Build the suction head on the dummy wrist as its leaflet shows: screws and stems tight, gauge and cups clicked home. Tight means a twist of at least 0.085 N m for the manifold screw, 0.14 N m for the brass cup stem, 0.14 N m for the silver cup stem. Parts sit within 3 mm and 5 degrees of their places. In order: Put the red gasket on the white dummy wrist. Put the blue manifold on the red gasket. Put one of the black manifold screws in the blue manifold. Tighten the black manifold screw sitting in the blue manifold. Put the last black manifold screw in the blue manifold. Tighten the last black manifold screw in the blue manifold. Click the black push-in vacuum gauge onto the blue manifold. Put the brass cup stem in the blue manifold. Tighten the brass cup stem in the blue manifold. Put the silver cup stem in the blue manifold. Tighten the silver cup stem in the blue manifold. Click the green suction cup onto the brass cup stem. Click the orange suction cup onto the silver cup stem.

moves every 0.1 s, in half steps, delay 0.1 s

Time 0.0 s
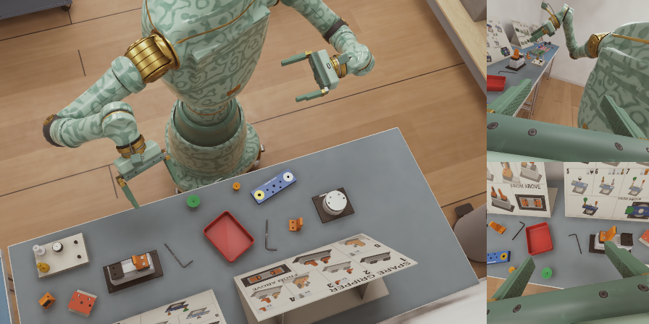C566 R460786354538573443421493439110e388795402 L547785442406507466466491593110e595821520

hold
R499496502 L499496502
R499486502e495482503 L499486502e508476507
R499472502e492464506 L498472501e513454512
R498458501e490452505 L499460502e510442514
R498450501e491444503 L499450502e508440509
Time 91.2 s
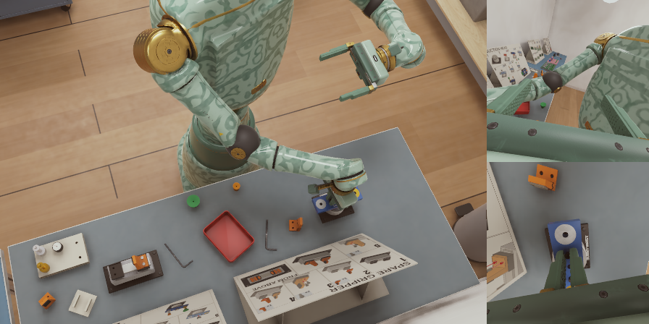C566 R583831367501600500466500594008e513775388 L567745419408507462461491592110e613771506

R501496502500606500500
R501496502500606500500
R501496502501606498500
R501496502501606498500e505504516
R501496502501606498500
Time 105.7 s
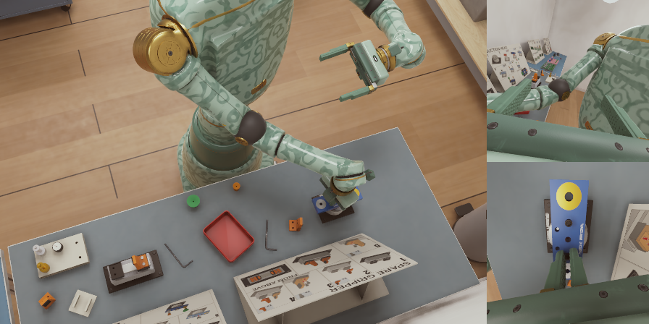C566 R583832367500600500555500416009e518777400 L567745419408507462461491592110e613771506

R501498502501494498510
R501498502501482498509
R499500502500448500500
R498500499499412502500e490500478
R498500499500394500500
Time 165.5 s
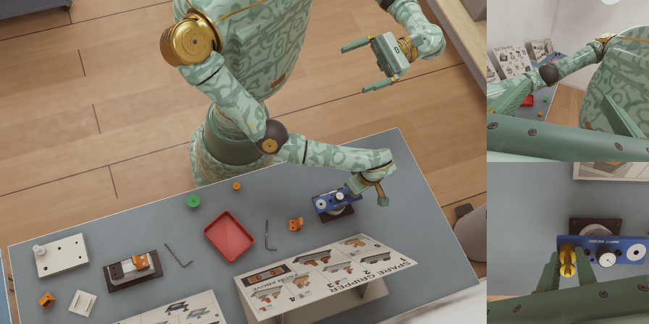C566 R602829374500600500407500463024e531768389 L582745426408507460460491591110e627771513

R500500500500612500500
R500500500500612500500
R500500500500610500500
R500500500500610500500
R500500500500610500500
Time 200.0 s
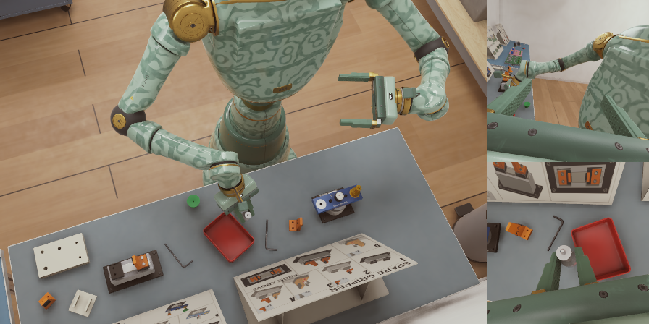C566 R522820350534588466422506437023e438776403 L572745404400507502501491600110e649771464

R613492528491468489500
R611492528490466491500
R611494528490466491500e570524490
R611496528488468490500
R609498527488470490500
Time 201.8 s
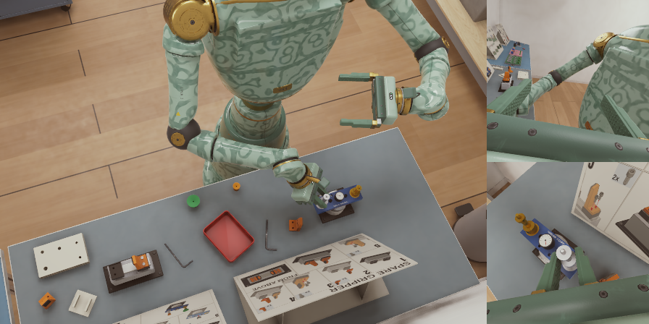C566 R577823363563574477467499406023e474787399 L572745404400507502501491600110e649771464

hold
hold
R498502501
R496506501502500499500
R495508503
R497510503
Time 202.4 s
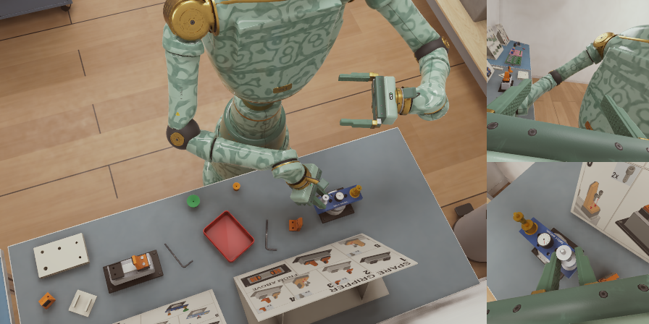C566 R576824363563574478467500406023e473787399 L572745404400507502501491600110e649771464

R499510502
R500510500
R499510502
R499508502
R499510502
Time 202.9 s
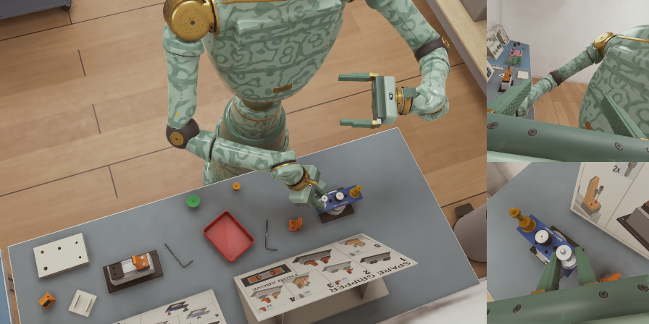C566 R576826363564574477467500406023e473787400 L572745404400507502501491600110e649771464

R500500500
hold
hold
hold
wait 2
R498494501
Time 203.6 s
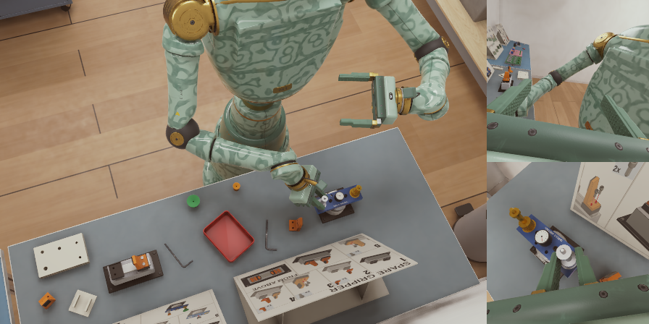C566 R576826363563574478467500406023e473787400 L572745404400507502501491600110e649771464

R498488501
R500486500
R500490500
hold
hold
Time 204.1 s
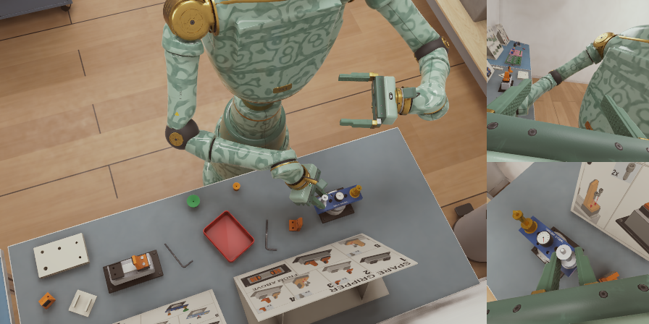C566 R576824363563574478467500406023e473787399 L572745404400507502501491600110e649771464

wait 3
R501500502
hold
hold
R500498500
hold
hold
R502502501
R504504499499502502500
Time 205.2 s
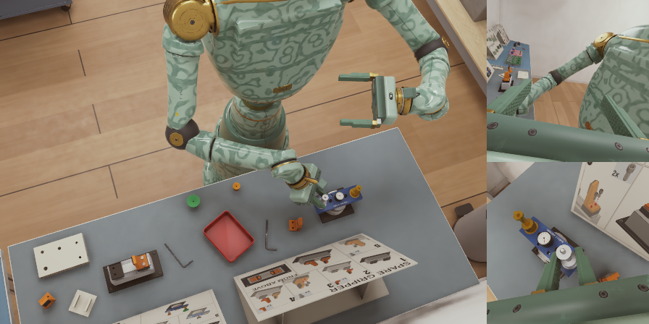C566 R576824363563574478467500406023e473787399 L572745404400507502501491600110e649771464

R502508499
R500510500
R499510502
R499510502
R499508502
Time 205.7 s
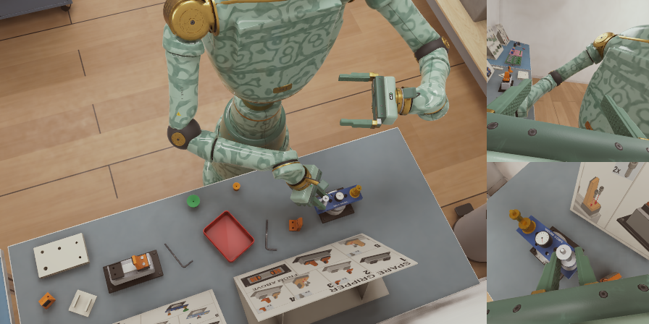C566 R576826363562575477466500406023e474787400 L572745404400507502501491600110e649771464

R500500500
hold
R500500500
hold
hold
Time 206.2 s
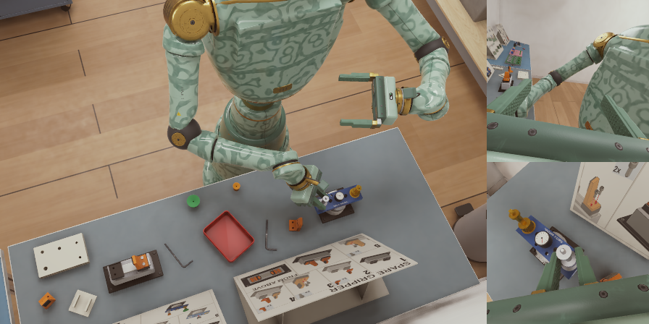C566 R577826363562575477466500406023e474787400 L572745404400507502501491600110e649771464

hold
R498494501
R498488501
R500488500
R500490500
hold
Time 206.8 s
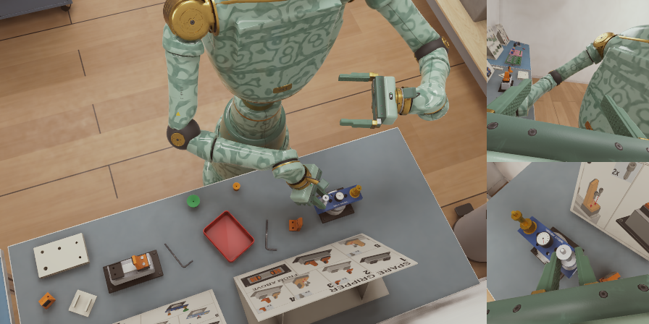C566 R576825363562575477466500406023e474787399 L572745404400507502501491600110e649771464

hold
hold
R498500501
R495504503498498499500
R495508503
R498510501
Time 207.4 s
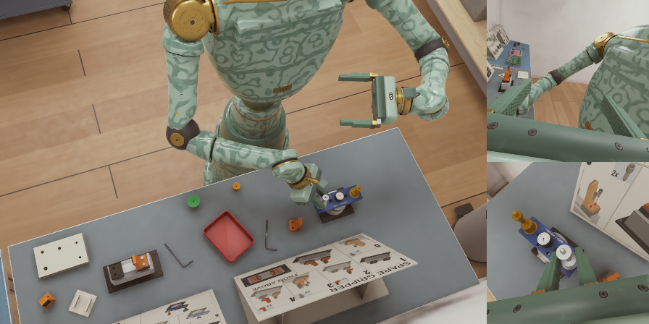C566 R576824363563575477466499406023e473787399 L572745404400507502501491600110e649771464

R499510502
R499510502
R500510500
R500500500
hold
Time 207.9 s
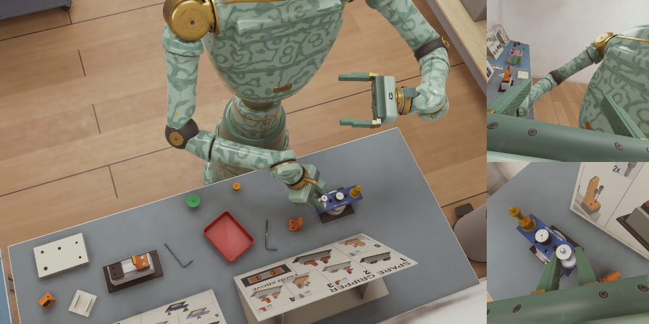C566 R575826363563574477467499406023e473787400 L571745404400507502501491600110e649771464

hold
hold
hold
hold
R499494502
R499488502
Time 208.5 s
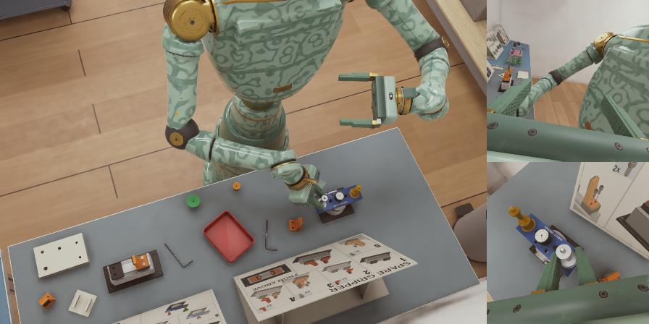C566 R575826363563574477467499406023e473787399 L572745404400507502501491600110e649771464

R500486500
R500490500
hold
hold
hold
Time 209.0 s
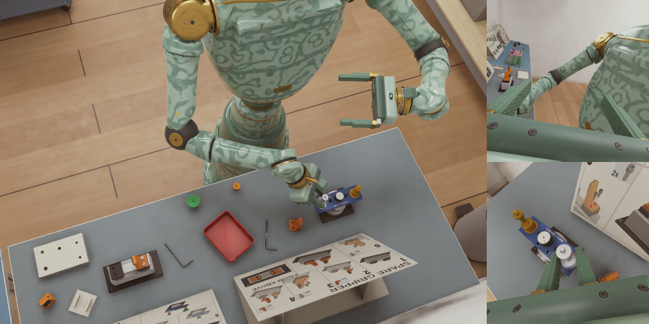C566 R575824363563574477467499406023e473786399 L572745404400507502501491600110e649771464

R500502500
R502504501501500498500
R504508501
R501510502
R499510502
R500510500
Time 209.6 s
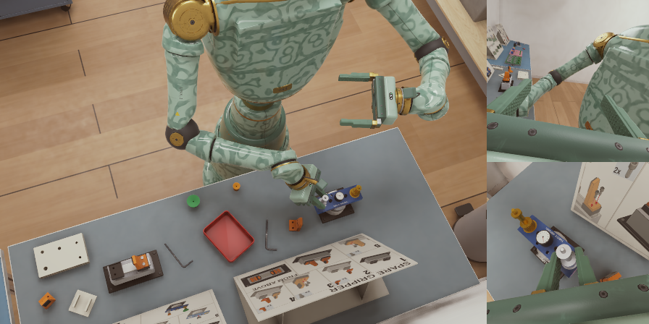C566 R576826364563574477467499406023e473787399 L572745404400507502501491600110e649771464

R500510500
R500500500
hold
hold
hold
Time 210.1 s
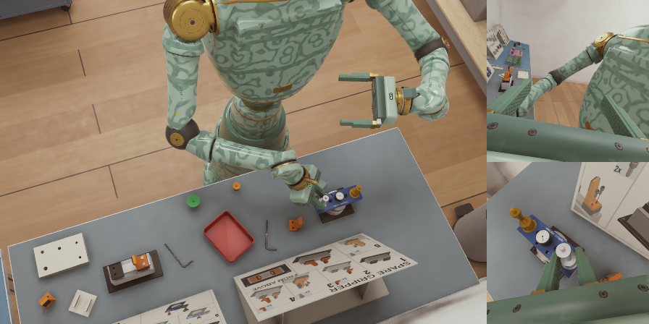C566 R576826364563574477467500406023e473787399 L572745404400507502501491600110e649771464

hold
hold
R498494501
R498488501
R500488500
R500490500
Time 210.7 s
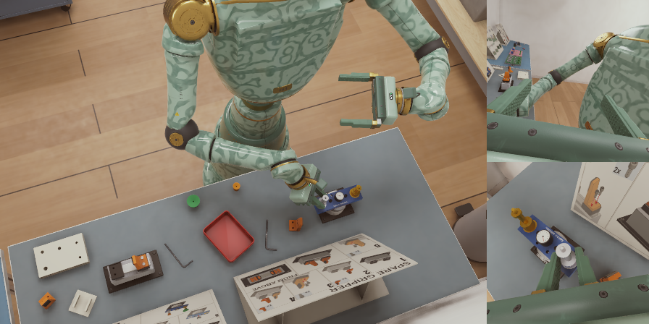C566 R576825364563574477467499406023e473786399 L572745404400507502501491600110e649771464

hold
hold
hold
R501502498
R499506496502500501500
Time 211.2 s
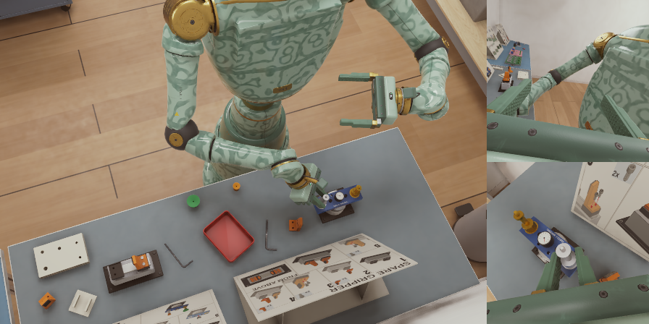C566 R576824363563574477467499406023e473786399 L572745404400507502501491600110e649771464

R499508496
R499508498
R500510500
R499512502499500502500
R500500500500500500500
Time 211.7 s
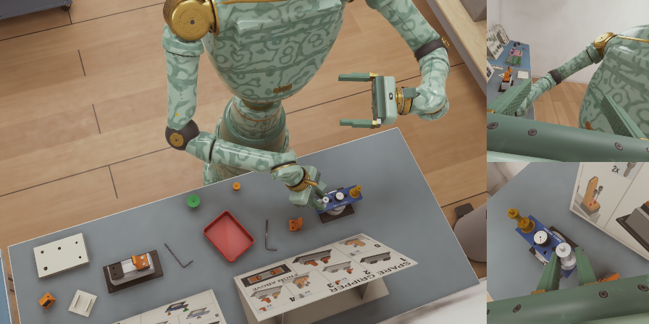C566 R576826363563574478467500406023e473786398 L572745404400507502501491600110e649771464

R499500502
hold
hold
hold
hold
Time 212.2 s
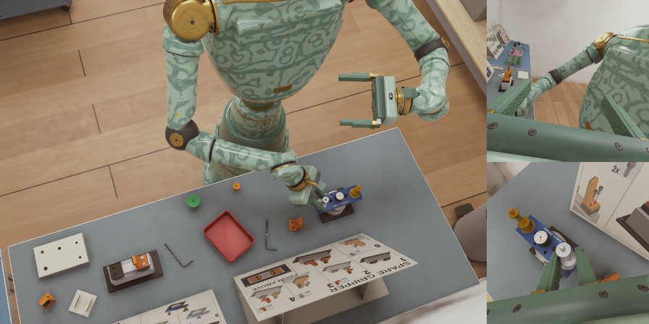C566 R576826363563574478467500406023e473786398 L572745404400507502501491600110e649771464

R500498500499500502500
R499494502
R499490502
R498488499
R501488498
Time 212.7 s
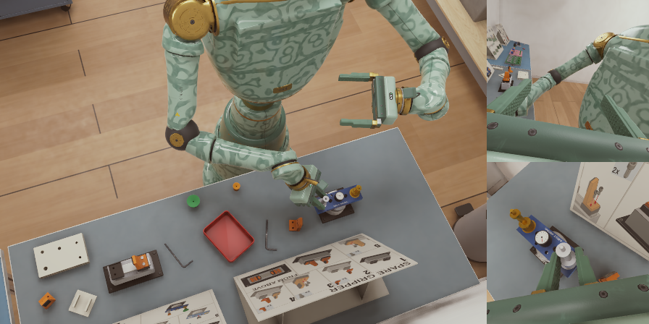C566 R576825363563575478467500406023e473786398 L572745404400507502501491600110e649771464

hold
hold
hold
R499504504
R498508506
R499510504
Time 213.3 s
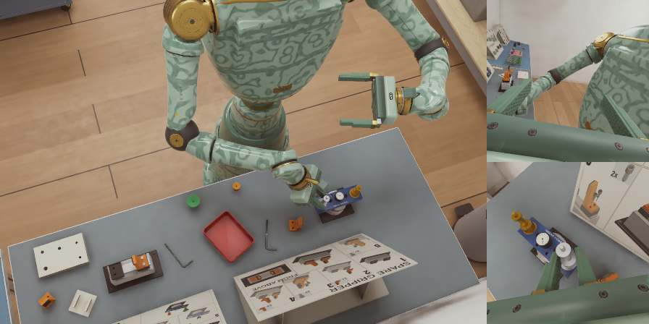C566 R576825363563575478467500406023e473786398 L572745404400507502501491600110e649771464

R499510502
hold
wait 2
R499502502
R499504502
R499506502
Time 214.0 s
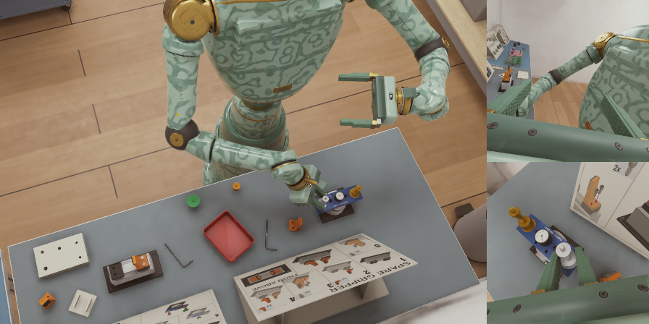C566 R576826363563574477467499406023e473786398 L572745404400507502501491600110e649771464

R500508500
hold
hold
R498506501
hold
hold
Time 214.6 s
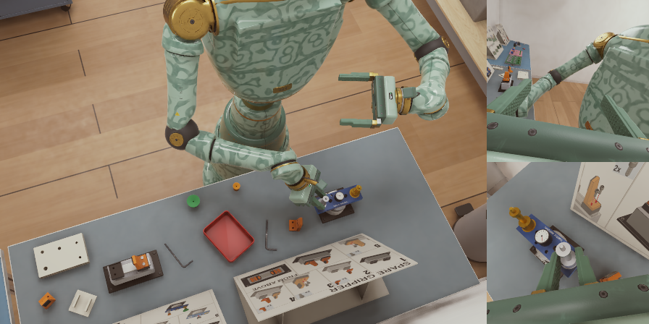C566 R576826363563574477467499406023e473786399 L572745404400507502501491600110e649771464

R499508502
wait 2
R500506500
hold
R499508498
R496508499
R496506499
R494506498
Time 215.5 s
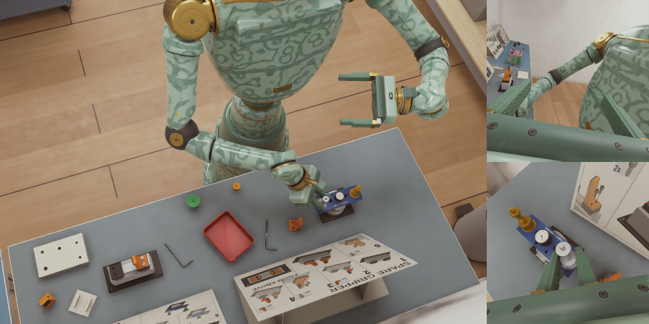C566 R576826363563574477467500406023e473786398 L572745404400507502501491600110e649771464

R494508500
R493508502
hold
R495508503
R496508505
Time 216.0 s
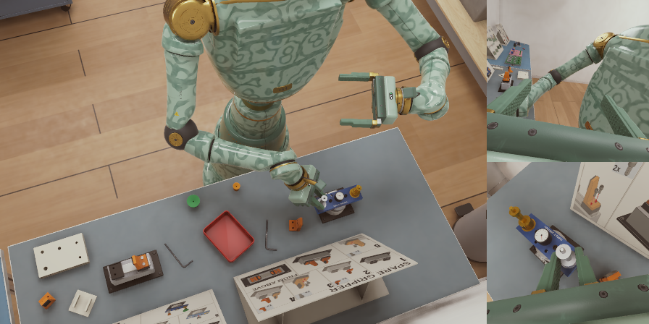C566 R575826363564574477467500406023e472786399 L572745404400507502501491600110e649771464

R499508504
R499508502
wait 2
R499506502
hold
R499506502500500500500
hold
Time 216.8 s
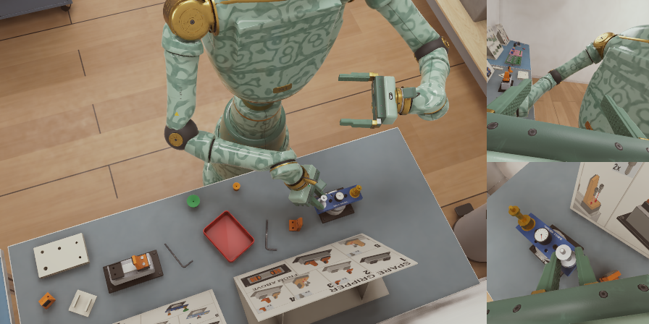C566 R575827364563574477467499406023e472786399 L572745404400507502501491600110e649771464

hold
R503508503
R505508504
R503506503
R499506502
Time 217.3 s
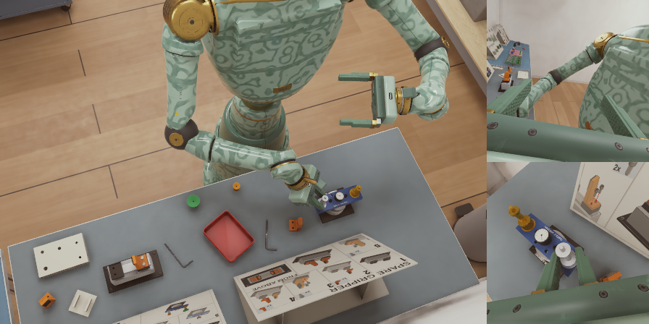C566 R576827364563574477466499406023e473786399 L571745404400507502501491600110e649771464

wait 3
R498508501
hold
R499510502
hold
R498508501
hold
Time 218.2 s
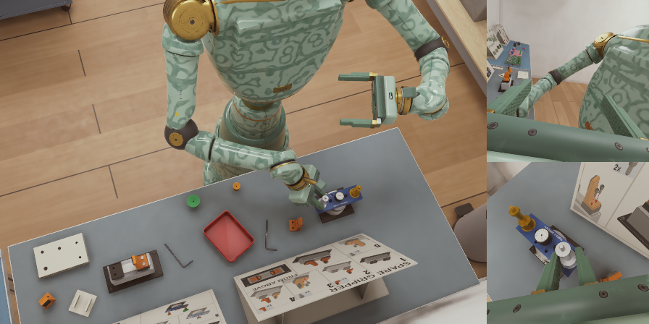C566 R576827364564574477467499406023e472786399 L572745404400507502501491600110e649771464

hold
R498508501500502500500
hold
R498506499
R498506501
R498508501
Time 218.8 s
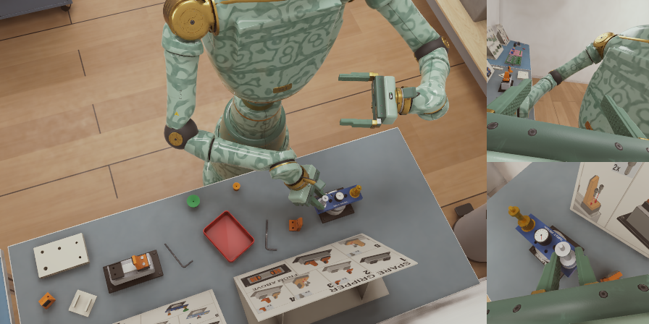C566 R576827364564573476466499406023e472787399 L572745404400507502501491600110e649771464

hold
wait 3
R500508500
hold
hold
hold
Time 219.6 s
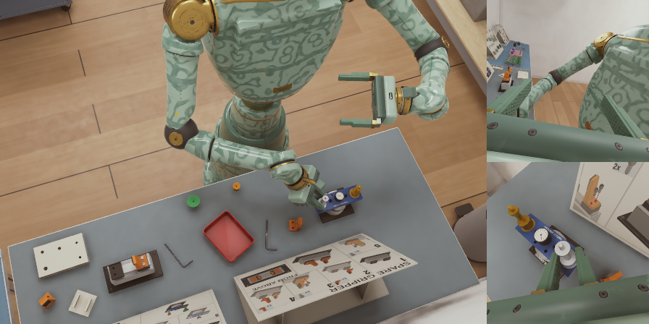C566 R576827364564573476466499406023e472787399 L572745404400507502501491600110e649771464

R499506502500500500500
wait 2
R500506500
hold
R500508500
R500508500500500500500
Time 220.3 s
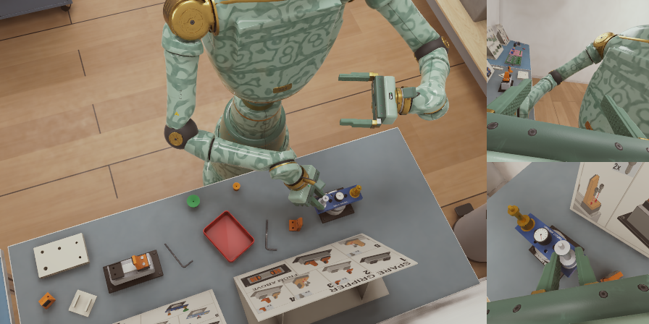C566 R576828364564573476466499406023e472787400 L572745404400507502501491600110e649771464

hold
hold
R498508499499500502500
hold
R498506499
hold
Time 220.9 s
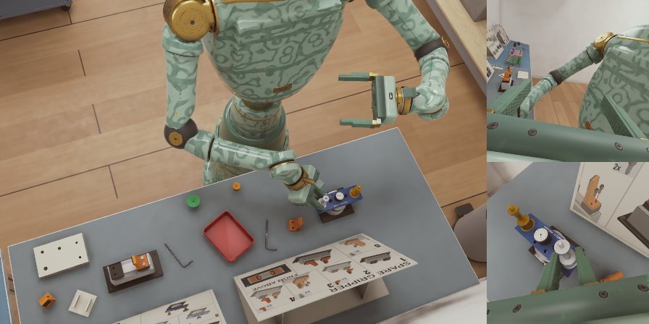C566 R576828363565572476466499406023e472787400 L572745404400507502501491600110e649771464

hold
R498508499500500500500
R500500500
hold
hold
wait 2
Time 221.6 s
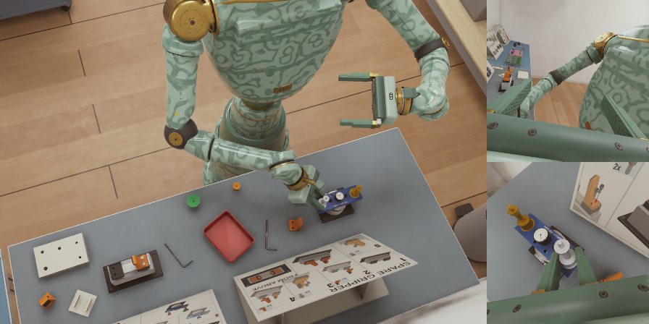C566 R576828363565572476466499406023e472787400 L572745404400507502501491600110e649771464

R500500500500500500513
R500498500
hold
hold
R499498502501500504500
R501492502506500514500
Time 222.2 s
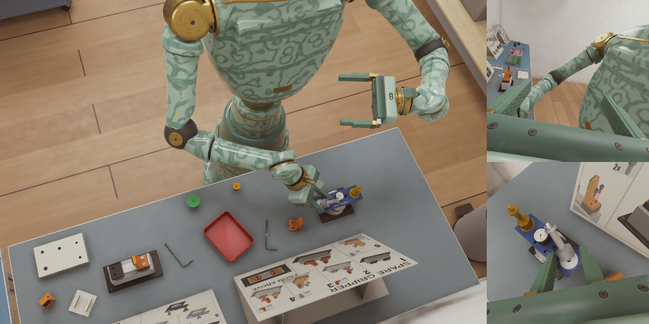C566 R576828363565572476466499406036e472787400 L572745404400507502501491600110e649771464

R504488501511500526500
R502494501513500531500
R499500502513500533500
R498502501513500533500
R498500501511500533500
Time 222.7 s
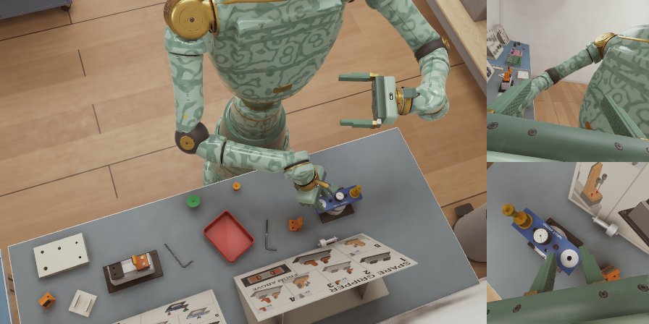C566 R576827364547586483466500406036e481782394 L572745404400507502501491600110e649771464

R498500501511500533500
R498502501511500533500
R498502501511500533500
R498502501511500533500
R498504501511500533500
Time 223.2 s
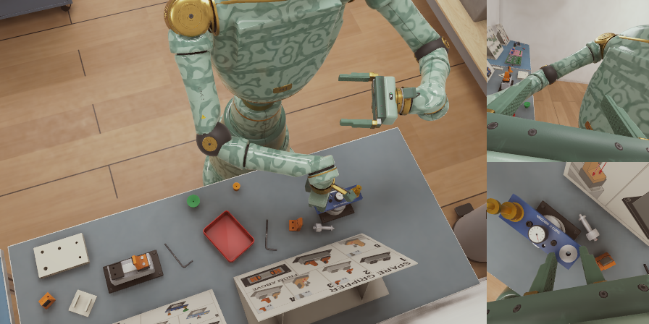C566 R576827364519598493466500406036e496774390 L572745404400507502501491600110e649771464

R498506501510500528500
R498504501505500516500
R498500501
hold
hold
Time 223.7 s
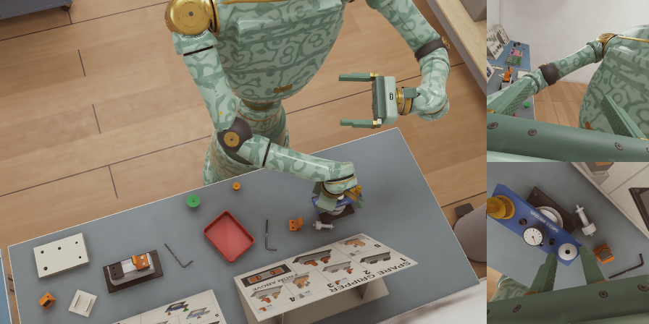C566 R575829364500600500466500406036e508769390 L572745404400507502501491600110e649771464

R499498502500506500477
R499498502500518500500
R500498500500552500500
R500498500500586500500
R499498502500600500500
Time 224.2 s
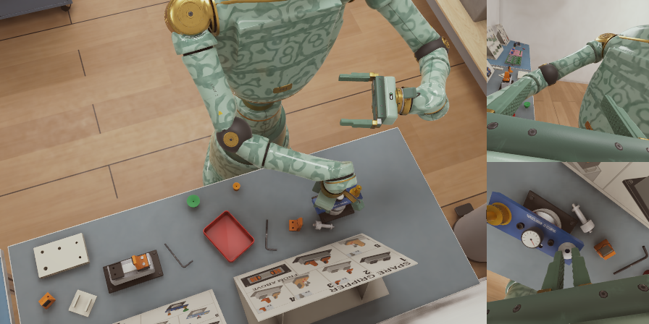C566 R575828364500600500442500418013e508769391 L572745404400507502501491600110e649771464

R499500502500604500500
R499500502500604500500
R500500500500604500500
R500500500500604500500
R500500500500604500500
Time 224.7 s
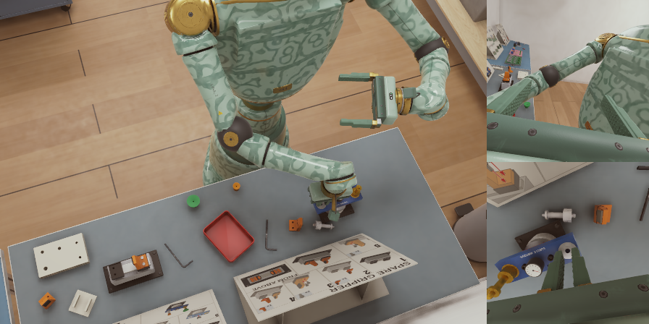C566 R575828364500600500400500501013e508771392 L572745404400507502501491600110e649771464

R499498502500604500500
R498498501500604500500
R499500502500604500500
R500500500500604500500
R500500500499604502500
